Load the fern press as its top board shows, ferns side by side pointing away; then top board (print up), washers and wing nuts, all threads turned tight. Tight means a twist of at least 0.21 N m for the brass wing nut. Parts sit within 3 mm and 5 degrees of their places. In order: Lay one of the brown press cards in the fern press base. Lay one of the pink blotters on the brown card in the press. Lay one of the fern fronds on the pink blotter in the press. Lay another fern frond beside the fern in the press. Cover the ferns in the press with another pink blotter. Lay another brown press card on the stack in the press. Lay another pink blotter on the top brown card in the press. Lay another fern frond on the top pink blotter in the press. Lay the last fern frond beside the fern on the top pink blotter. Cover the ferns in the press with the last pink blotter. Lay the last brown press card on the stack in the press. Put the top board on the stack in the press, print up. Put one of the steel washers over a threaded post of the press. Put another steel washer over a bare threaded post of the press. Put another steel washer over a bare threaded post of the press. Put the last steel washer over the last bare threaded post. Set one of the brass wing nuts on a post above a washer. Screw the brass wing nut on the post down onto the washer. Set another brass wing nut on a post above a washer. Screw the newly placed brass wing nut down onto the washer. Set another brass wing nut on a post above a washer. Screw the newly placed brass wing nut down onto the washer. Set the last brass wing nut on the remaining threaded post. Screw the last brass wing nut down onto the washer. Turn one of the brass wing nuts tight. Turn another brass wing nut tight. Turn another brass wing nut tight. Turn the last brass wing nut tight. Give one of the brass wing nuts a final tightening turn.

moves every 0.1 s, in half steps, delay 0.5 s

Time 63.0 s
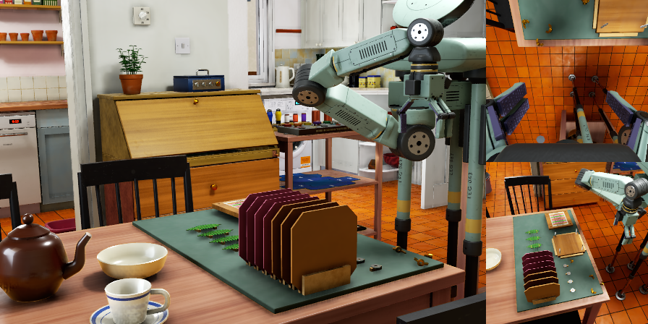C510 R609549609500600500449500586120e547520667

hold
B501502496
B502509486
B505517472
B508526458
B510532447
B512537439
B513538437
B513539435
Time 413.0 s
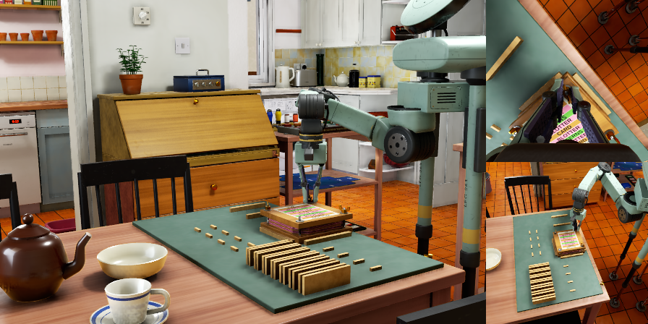C510 R545595648500600500596500472012e560537737

R500500500500588500500e494510499
R500500500500548500500
hold
R500500500500502500500
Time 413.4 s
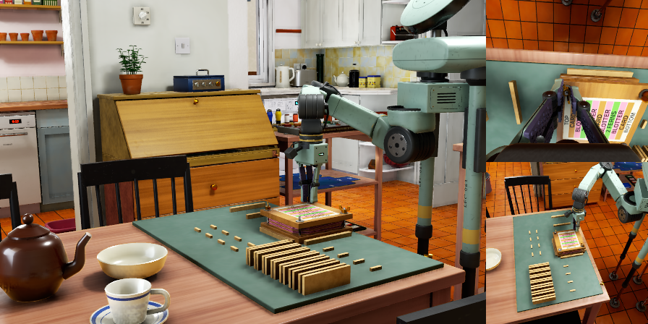C510 R545595648500600500547500412011e562533737

hold
hold
R500500500500500500519
hold
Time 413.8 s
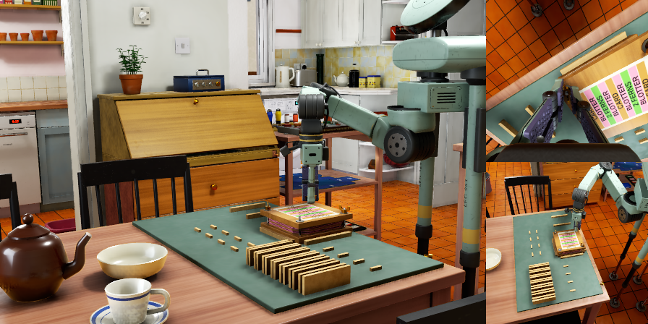C510 R545595648500600500499500400011e562534737

hold
hold
hold
hold
hold
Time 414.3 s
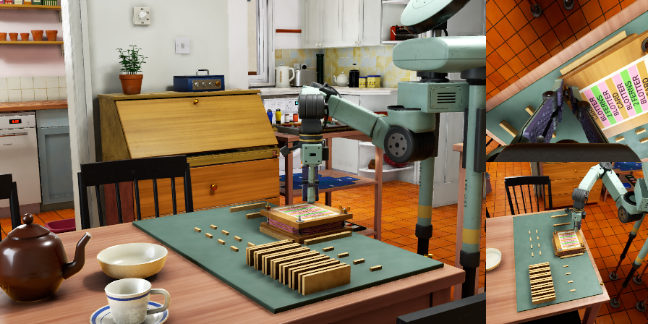C510 R545595648500600500499500400011e562534737

hold
R500484500
R502468499
R505460497
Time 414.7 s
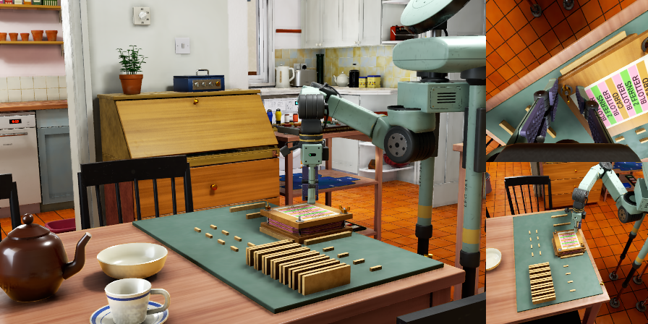C510 R545595648500600500499500400030e562534737

R509464491
R515470480500498500500
R526476467500496500500
R549484441499492498500e451504451
R569494417497490500503e431510429
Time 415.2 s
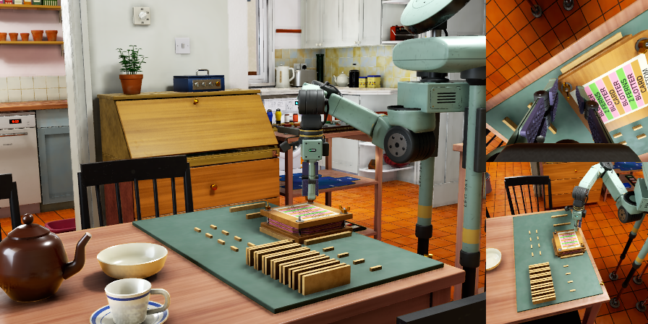C510 R546590648500600500499500400030e562532737

R580500402496486498500e422508406
R582500401496486498500e425504389
R584500400496486498500e428508377
R586500396494486499500e433512363
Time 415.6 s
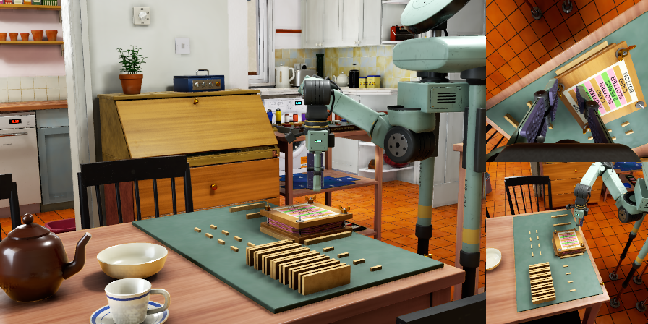C510 R550585643500600500500500400030e561528734

R584500397494486499500e453498360
R584500400494486499500e461510351
R585500399494486499503e476506348
R584502397494486499500e492502349
